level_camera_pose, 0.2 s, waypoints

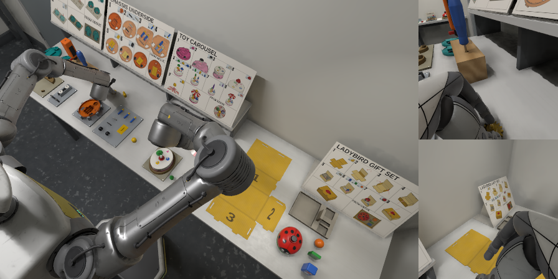R 26 871 474, 18 87 46, 95 -3 -30, 12, tips 15 31 134, 16 71 136, 7 47 80, -11 44 71. L -512 1190 958, 30 88 36, 77 0 -63, 5, tips 16 -34 134, 17 -63 136, 7 -48 73, -11 -44 64. Base. Camera 2015, 4 88 48, 100 -4 0
R507718368518587546595497470012t500500500i500500500m500500500r500500500 L372798489530588536577500437005t500500500i500500500m500500500r500500500 B500500500

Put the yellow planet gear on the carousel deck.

R506718368518587546595497470012t500499500i500499500r500500499 L372794489530588536577500437000t501490497i501508498m500500497r500499497
